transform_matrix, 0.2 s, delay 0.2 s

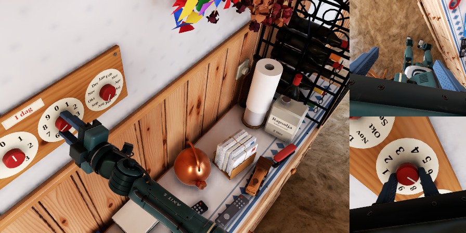R 617 -509 1489, 71 -70 0, 27 27 -92, 43. L 387 230 1435, 0 0 -100, 0 -100 0, 110. Camera 383 -55 2058, -3 -63 -77, -100 6 0
right matrix: -0.648 0.269 0.713 0.617 -0.659 0.271 -0.702 -0.509 -0.382 -0.924 0.002 1.489; gripper: 0.043
left matrix: 1.000 0.000 0.000 0.387 0.000 -1.000 -0.001 0.230 0.000 0.001 -1.000 1.435; gripper: 0.110

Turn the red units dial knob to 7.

right matrix: -0.658 0.261 0.706 0.615 -0.654 0.268 -0.708 -0.511 -0.374 -0.927 -0.006 1.485; gripper: 0.058
left matrix: 1.000 0.000 0.001 0.386 0.000 -1.000 0.000 0.229 0.001 0.000 -1.000 1.435
